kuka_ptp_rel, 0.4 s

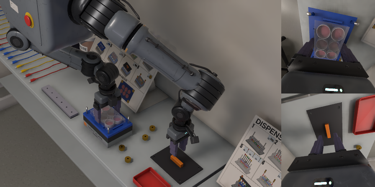R joints 43 54 -96 92 -43 -26 27, 320 -324 79, 0 0 -100, -100 -1 0, 36. L joints -4 10 -55 93 -16 -82 -19, 215 -16 89, 0 0 -100, 100 -1 0, 85. Torso joints 727. Base. Camera -608 -1149 1381, 51 58 -64, 77 -63 4

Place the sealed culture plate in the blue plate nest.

R: PTP_REL {A1 -0.68, A2 -3.28, A3 -2.27, A4 -5.69, A5 3.00, A6 1.72, A7 -0.98}
L: PTP_REL {A1 0.07, A2 0.00, A3 -0.01, A4 -0.23, A5 0.02, A6 0.19, A7 -0.01}
L: GRIP(74.9)
